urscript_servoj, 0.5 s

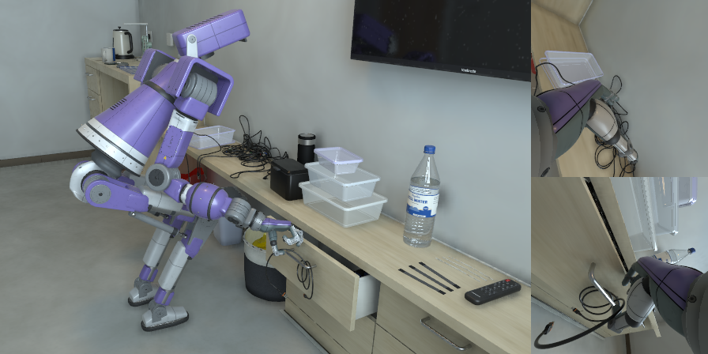R joints 15 -8 50 104 55 -22 -82, 306 -506 425, 20 -60 -78, 95 -9 31, 27, tips 17 18 107, 16 76 107, 7 43 74, -10 40 66. L joints 15 27 59 139 65 -67 91, 440 399 775, 78 -59 -23, -48 -79 38, 96, tips 15 12 123, 21 -106 124, 4 -106 125, -13 -107 122. Torso joints 152. Camera -477 -1629 1145, 49 81 -32, 86 -51 2
servoj([0.2606, -0.1453, 0.8708, 1.8225, 0.9683, -0.3786, -1.4312]) # right
rq_move(183) # right
set_thumb([0.017, 0.018, 0.107]) # right
set_index([0.016, 0.076, 0.107]) # right
set_middle([0.007, 0.043, 0.074]) # right
set_ring([-0.010, 0.040, 0.066]) # right
servoj([0.2702, 0.4681, 1.0229, 2.4205, 1.1425, -1.1767, 1.5806]) # left
rq_move(0) # left
set_thumb([0.015, 0.012, 0.123]) # left
set_index([0.021, -0.106, 0.124]) # left
set_middle([0.004, -0.106, 0.125]) # left
set_ring([-0.013, -0.107, 0.122]) # left
set_torso([0.152])

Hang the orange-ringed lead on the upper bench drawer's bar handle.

servoj([0.2125, -0.0654, 0.8376, 1.9098, 0.6457, -0.5928, -1.1715]) # right
rq_move(162) # right
set_thumb([0.015, 0.012, 0.112]) # right
set_index([0.015, 0.081, 0.113]) # right
set_ring([-0.010, 0.040, 0.065]) # right
servoj([0.2705, 0.4690, 1.0241, 2.4209, 1.1435, -1.1774, 1.5813]) # left
